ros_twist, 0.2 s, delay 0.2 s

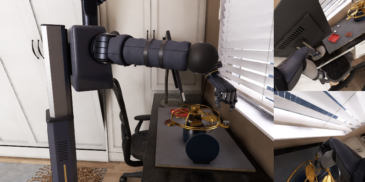R 549 -373 192, 0 0 -100, 23 -97 0, 21, tips 15 22 125, 15 73 125, 6 43 74, -10 41 66, -21 39 59. L 410 321 325, 0 0 -100, -87 49 0, 56, tips 15 -11 125, 24 -82 125, 6 -82 125, -10 -40 66, -22 -39 59. Base. Camera -117 -932 454, 41 89 -23, 91 -42 -2

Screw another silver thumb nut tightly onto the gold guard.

right_twist: {linear: {x: 0.064, y: 0.108, z: 0.001}, angular: {x: 0.03, y: -0.01, z: 1.34}}
right_gripper: {position: 0.022}
right_thumb: {thumb_x: 0.000, thumb_y: 0.000, thumb_z: 0.000}
right_index: {index_x: 0.000, index_y: 0.000, index_z: 0.000}
right_middle: {middle_x: 0.000, middle_y: 0.000, middle_z: 0.000}
right_ring: {ring_x: 0.000, ring_y: 0.000, ring_z: 0.000}
right_little: {little_x: 0.000, little_y: 0.000, little_z: 0.000}
left_twist: {linear: {x: 0.000, y: 0.000, z: 0.000}, angular: {x: 0.00, y: 0.00, z: 0.00}}
left_gripper: {position: 0.056}
left_thumb: {thumb_x: 0.000, thumb_y: 0.000, thumb_z: 0.000}
left_index: {index_x: 0.000, index_y: 0.000, index_z: 0.000}
left_middle: {middle_x: 0.000, middle_y: 0.000, middle_z: 0.000}
left_ring: {ring_x: 0.000, ring_y: 0.000, ring_z: 0.000}
left_little: {little_x: 0.000, little_y: 0.000, little_z: 0.000}
cmd_vel: {linear: {x: 0.000, y: 0.000}, angular: {z: 0.00}}
